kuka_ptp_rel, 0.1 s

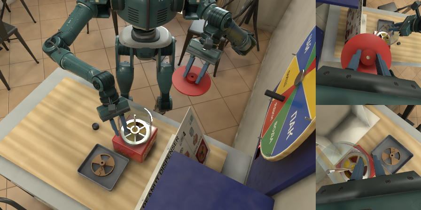R joints 72 32 -69 85 -119 68 23, 626 -113 205, 51 26 -82, 46 -89 1, 26. L joints 79 36 -41 102 -105 101 18, 522 146 402, 45 -34 -83, -60 -80 0, 39. Torso joints 432. Base. Camera 1078 -46 1037, -56 8 -82, 5 100 6

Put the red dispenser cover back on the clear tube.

R: PTP_REL {A1 0.97, A2 0.09, A3 0.45, A4 0.06, A5 0.96, A6 0.98, A7 -0.48}
R: GRIP(55.0)
L: PTP_REL {A1 0.01, A2 -0.03, A3 -0.02, A4 -0.05, A5 -0.02, A6 -0.01, A7 -0.02}
L: GRIP(29.8)
